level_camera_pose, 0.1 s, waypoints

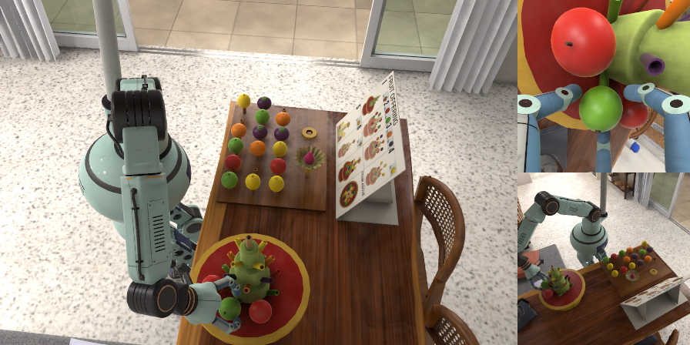R -62 1047 460, 54 80 27, 84 -52 -15, 57, tips 0 -38 146, 31 17 146, -32 18 146. Base. Camera 1997, 0 77 64, 100 -1 0
R484762365554580527584448485057t500500500i500500500m500500500 B500500500

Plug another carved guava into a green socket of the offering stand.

R484761365554580527584448485062t500499501i503502500m498502500
